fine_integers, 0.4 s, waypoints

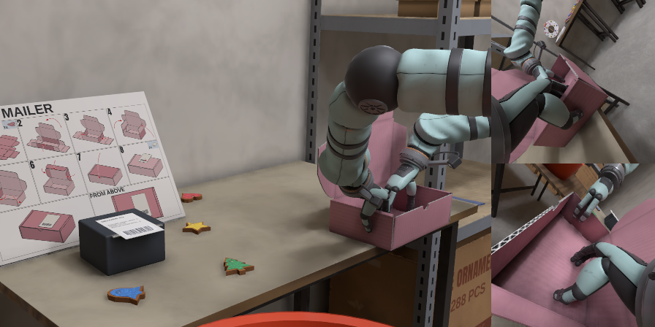R 576 -71 14, 1 1 -100, 15 99 1, 60, tips 13 2 104, 17 75 105, 3 75 105. L 535 84 36, 17 -14 -97, 0 99 -14, 3, tips 14 -32 101, 23 -47 103, 4 -48 102. Base. Camera -171 1102 471, 70 -67 -25, -69 -73 1
57637,-7063,1418,2349,31256,173,6013,1253,242,10370,1739,7515,10526,340,7515,10487,53546,8375,3594,-249,29606,-2128,335,1387,-3167,10146,2287,-4712,10285,420,-4811,10180,0,0,0

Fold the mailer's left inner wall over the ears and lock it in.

57539,-7070,332,2375,31353,-54,6594,1455,233,10471,1800,7593,10535,228,8653,10607,53545,8379,3255,-85,29513,-3255,0,1865,-6328,8346,1641,-2828,9367,394,-3893,9803,-4,-2,2
